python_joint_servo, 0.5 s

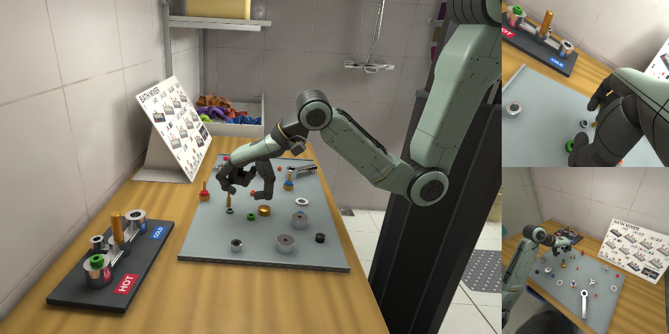R joints 39 -1 128 -13 -89 18, 421 -309 79, 4 -3 -100, 49 -87 5, 26, tips 22 25 129, 22 87 131, 8 52 90, -14 48 80. Torso joints 640. Base. Camera 896 143 456, -67 -62 -41, -69 72 5
arm.servo_j([0.674, -0.017, 2.234, -0.230, -1.557, 0.314])
arm.gripper.move(0.026)
arm.move_thumb(0.022, 0.025, 0.129)
arm.move_index(0.022, 0.087, 0.131)
arm.move_middle(0.008, 0.052, 0.090)
arm.move_ring(-0.014, 0.048, 0.080)
torso.move(0.640)
base.move(0.000, 0.000, 0.000)

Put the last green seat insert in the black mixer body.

arm.servo_j([0.684, -0.075, 2.235, -0.262, -1.518, 0.343])
arm.move_index(0.022, 0.087, 0.130)
arm.move_ring(-0.014, 0.048, 0.079)
